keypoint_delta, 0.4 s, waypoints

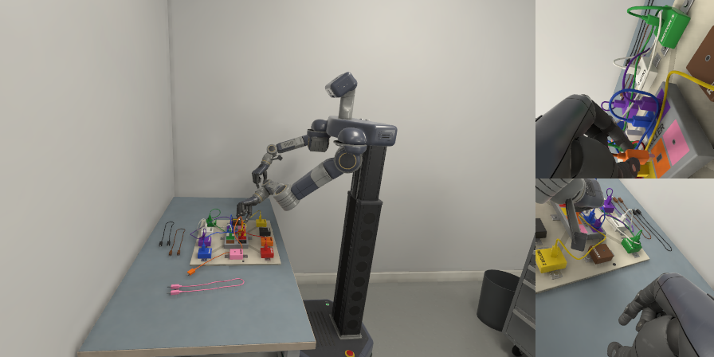R -13 521 1665, 9 99 -11, -75 0 -66, 11, tips 15 28 124, 15 65 126, 6 44 74, -10 41 66, -22 39 59. L -95 605 1323, -7 79 -61, 97 20 14, 1, tips 16 -35 124, 16 -56 125, 7 -45 63, -10 -43 56, -22 -42 51. Base. Camera 1485, 1 27 96, 100 -5 0

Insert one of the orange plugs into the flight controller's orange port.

R500500500t500500500i500500500m500500500r500500500l501501499 L499510499498499499507501500t501487496i502511495m500500500r500500500l500500500 B500500500
